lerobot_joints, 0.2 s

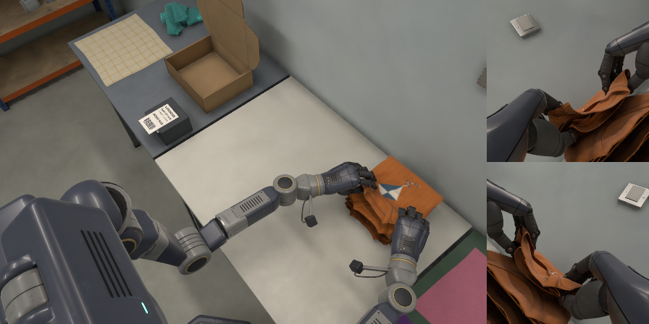R joints 2 27 -8 57 101 -28 -100, 691 -56 79, 66 41 -63, 53 34 78, 3, tips 18 43 123, 22 62 127, 4 60 126, -12 54 122, -28 54 109. L joints -4 25 0 61 96 -25 -98, 687 62 82, 69 -36 -62, -55 30 -78, 3, tips 18 -44 123, 21 -63 127, 4 -61 126, -13 -54 122, -28 -55 109. Torso joints 568. Base. Camera 158 -199 1046, 27 48 -83, 80 -60 -8
{"right_j1.pos": 2.2, "right_j2.pos": 27.2, "right_j3.pos": -8.1, "right_j4.pos": 57.3, "right_j5.pos": 100.9, "right_j6.pos": -27.5, "right_j7.pos": -99.8, "right_grip.pos": 3, "right_thumb_x.pos": 18.1, "right_thumb_y.pos": 43.1, "right_thumb_z.pos": 123.0, "right_index_x.pos": 21.6, "right_index_y.pos": 61.7, "right_index_z.pos": 126.5, "right_middle_x.pos": 3.6, "right_middle_y.pos": 59.9, "right_middle_z.pos": 126.2, "right_ring_x.pos": -12.4, "right_ring_y.pos": 54.2, "right_ring_z.pos": 122.1, "right_little_x.pos": -27.7, "right_little_y.pos": 54.4, "right_little_z.pos": 109.4, "left_j1.pos": -3.7, "left_j2.pos": 24.6, "left_j3.pos": 0.2, "left_j4.pos": 60.9, "left_j5.pos": 96.1, "left_j6.pos": -24.8, "left_j7.pos": -98.2, "left_grip.pos": 3, "left_thumb_x.pos": 18.0, "left_thumb_y.pos": -44.0, "left_thumb_z.pos": 123.0, "left_index_x.pos": 21.3, "left_index_y.pos": -62.8, "left_index_z.pos": 127.0, "left_middle_x.pos": 4.0, "left_middle_y.pos": -61.1, "left_middle_z.pos": 125.9, "left_ring_x.pos": -12.8, "left_ring_y.pos": -54.2, "left_ring_z.pos": 122.2, "left_little_x.pos": -28.0, "left_little_y.pos": -55.0, "left_little_z.pos": 109.3, "t1.pos": 568.1, "forward.pos": 0.0, "left.pos": 0.0, "turn_left.pos": 0.0}

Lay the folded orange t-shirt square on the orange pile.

{"right_j1.pos": 1.6, "right_j2.pos": 27.0, "right_j3.pos": -7.1, "right_j4.pos": 56.7, "right_j5.pos": 102.5, "right_j6.pos": -27.9, "right_j7.pos": -102.2, "right_grip.pos": 0, "right_thumb_x.pos": 17.9, "right_thumb_y.pos": 60.2, "right_thumb_z.pos": 115.5, "right_index_x.pos": 20.5, "right_index_y.pos": 46.1, "right_index_z.pos": 121.2, "right_middle_x.pos": 4.2, "right_middle_y.pos": 52.2, "right_middle_z.pos": 122.9, "right_ring_x.pos": -12.9, "right_ring_y.pos": 53.3, "right_ring_z.pos": 122.0, "right_little_x.pos": -27.6, "right_little_y.pos": 54.4, "right_little_z.pos": 109.4, "left_j1.pos": -4.3, "left_j2.pos": 24.2, "left_j3.pos": 1.2, "left_j4.pos": 60.5, "left_j5.pos": 98.5, "left_j6.pos": -25.2, "left_j7.pos": -101.2, "left_grip.pos": 0, "left_thumb_x.pos": 18.0, "left_thumb_y.pos": -60.3, "left_thumb_z.pos": 116.1, "left_index_x.pos": 20.6, "left_index_y.pos": -45.2, "left_index_z.pos": 120.8, "left_middle_x.pos": 4.3, "left_middle_y.pos": -54.8, "left_middle_z.pos": 123.3, "left_ring_x.pos": -12.6, "left_ring_y.pos": -52.9, "left_ring_z.pos": 121.8, "left_little_x.pos": -28.0, "left_little_y.pos": -54.9, "left_little_z.pos": 109.3, "t1.pos": 568.1, "forward.pos": -0.1, "left.pos": 0.2, "turn_left.pos": 0.0}
